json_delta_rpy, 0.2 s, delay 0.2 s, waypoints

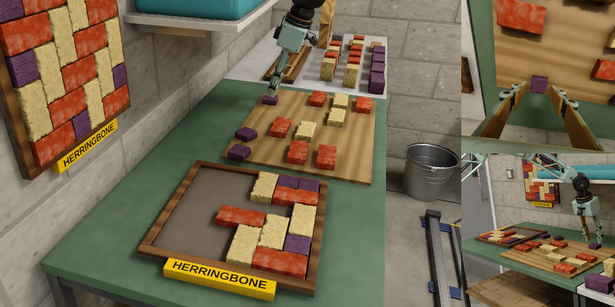R 907 -504 76, 27 1 -96, -4 100 0, 66. Base. Camera 621 846 622, 27 -81 -52, -95 -32 1

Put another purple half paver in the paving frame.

{"arm": {"position": {"x": 2.8, "y": 2.4, "z": -3.5}, "rotation": {"roll": -0.2, "pitch": 0.2, "yaw": 0.1}}, "base": {"forward": 0.0, "left": 0.3, "turn_left": 0.0}}
